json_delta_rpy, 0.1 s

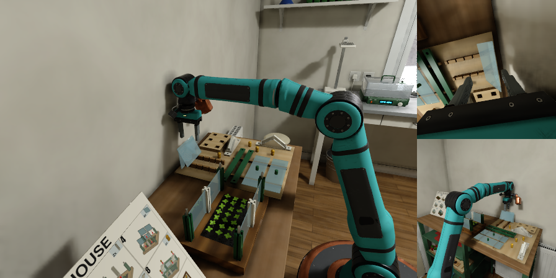R 824 -130 149, 0 0 -100, 100 -8 0, 65. Camera 423 697 620, 31 -83 -47, -94 -33 -4

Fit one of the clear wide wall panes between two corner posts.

{"arm": {"position": {"x": 0.1, "y": -0.3, "z": -5.1}}}
